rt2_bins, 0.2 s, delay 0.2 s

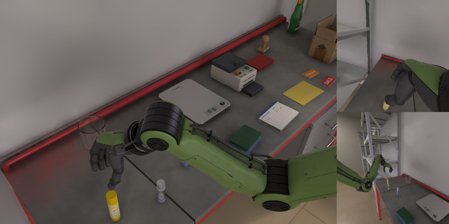R 624 -291 883, 26 22 -94, 64 -77 0, 46, tips 15 16 124, 21 78 125, 4 77 125, -12 78 122. Camera 470 137 1435, 3 -76 -65, -100 -4 0

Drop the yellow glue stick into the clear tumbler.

0 128 128 117 128 128 128 132 128 128 128 128 128 128 128 128 128 128 128 128
